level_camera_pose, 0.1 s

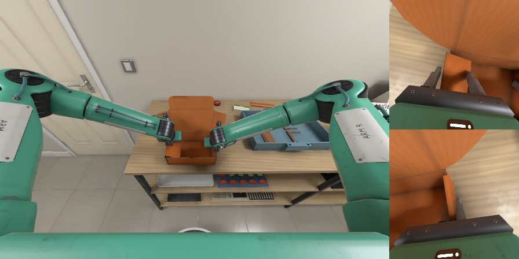R 106 611 456, 0 90 44, 100 0 0, 9. L -121 561 460, 0 88 47, 100 0 0, 64. Base. Head 0 46. Camera 1494, 0 72 70, 100 0 0
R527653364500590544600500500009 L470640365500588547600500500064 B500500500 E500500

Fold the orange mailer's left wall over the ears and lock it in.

R527656365501588547600500499000 L469643365500589546600500500050
